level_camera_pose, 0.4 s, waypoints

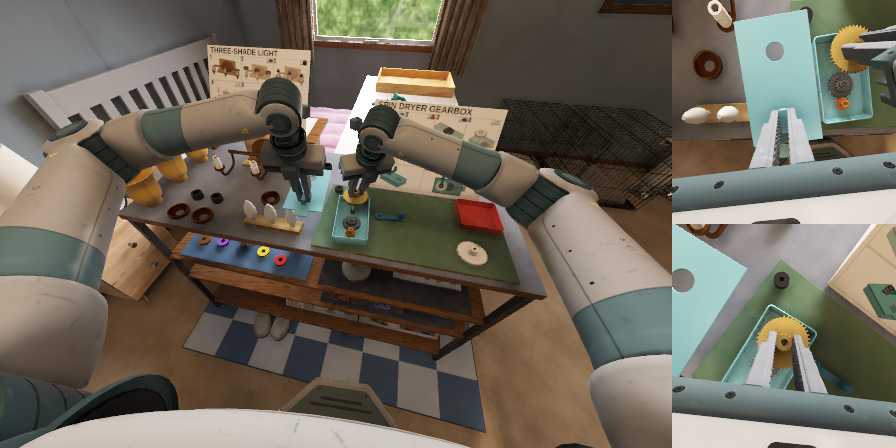R 62 455 536, -10 93 36, 96 0 27, 23. L -85 404 458, 3 97 25, 99 0 -13, 11. Base. Camera 561, 0 75 66, 100 0 0
R515614384490593536596500527023 L479601364503597525599500487011 B500500500

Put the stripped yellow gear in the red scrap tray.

R552612382498593537600500505000 L479601364503597526599500487000
